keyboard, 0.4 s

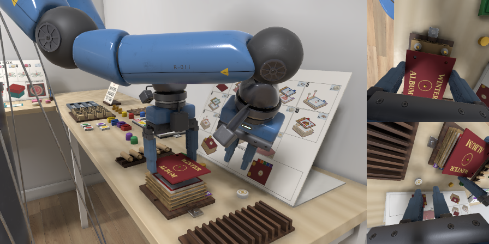R 102 203 484, -8 86 50, -86 -32 40, 24. L -29 234 547, 0 100 0, 86 0 52, 89. Base. Camera 317, 0 26 97, 100 2 0

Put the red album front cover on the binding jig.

L> a2 f2 w2 x3
